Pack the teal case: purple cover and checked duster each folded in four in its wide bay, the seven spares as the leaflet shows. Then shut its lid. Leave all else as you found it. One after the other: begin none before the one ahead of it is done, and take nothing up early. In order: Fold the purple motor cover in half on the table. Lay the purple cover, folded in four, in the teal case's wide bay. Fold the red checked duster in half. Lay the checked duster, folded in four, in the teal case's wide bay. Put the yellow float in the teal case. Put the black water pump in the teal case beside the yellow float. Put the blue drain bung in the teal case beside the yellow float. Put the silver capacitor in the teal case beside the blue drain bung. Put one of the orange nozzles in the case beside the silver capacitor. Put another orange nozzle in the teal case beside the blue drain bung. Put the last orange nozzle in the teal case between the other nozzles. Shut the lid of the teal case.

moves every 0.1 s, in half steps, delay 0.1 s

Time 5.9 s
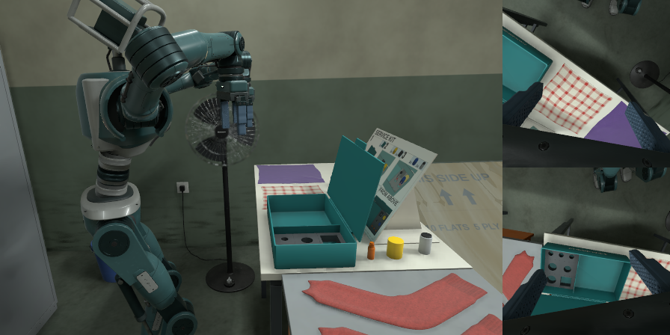C516 R485541469500600500460500592110e456497399 L488549543500600501459499591110e445507601

hold
R500494500 L500494500
R500484500e500484500 L500484500e500484500
R500474500e500472500 L500474500e500472500
R500476500e502474500 L500476500e500474500
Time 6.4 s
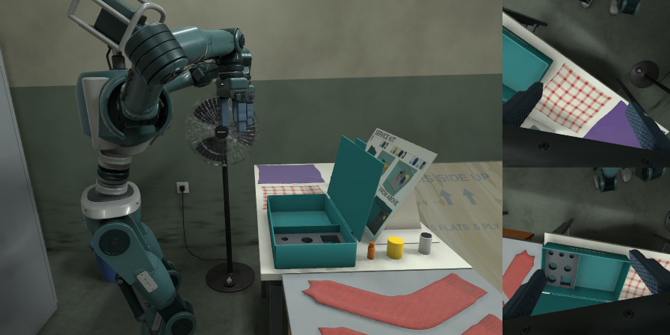C516 R485539469500600500460500592110e456495399 L488546543500600501459499591110e444506601

Re500488500 L500490500
R500498500
L500500500
hold
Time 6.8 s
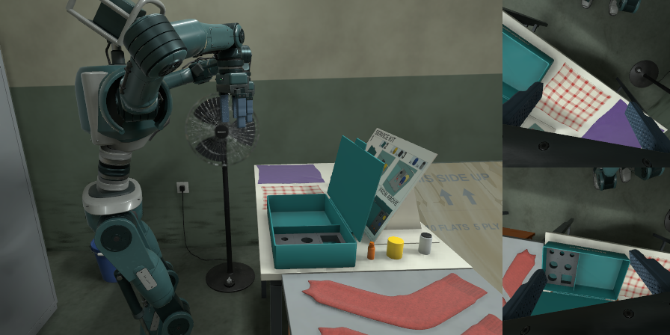C516 R485537469500600500460500592110e456492399 L488545543500600501459499591110e445503601

hold
E502500
E519502
E548504
E579507
